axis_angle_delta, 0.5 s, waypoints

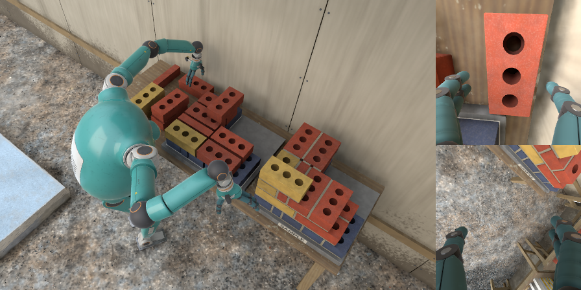R 308 -596 466, 26 -26 -93, 85 -39 35, 126, tips 0 -75 146, 12 74 147, -12 74 147. L 581 467 109, -6 -3 -100, 89 46 -7, 121, tips 0 69 145, 12 -68 146, -12 -68 147. Base. Camera -60 -1108 1704, 28 53 -80, 91 -42 4

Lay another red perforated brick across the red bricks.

right position: 0.0 0.0 0.0
left position: -0.1 0.0 -7.2; rotation: 0.13 -0.99 0.02 0.3; gripper: 12.1; thumb: 0.0 0.1 0.0; index: 0.0 0.0 0.1; middle: 0.0 0.0 0.0
base: 0.0 0.0 0.0
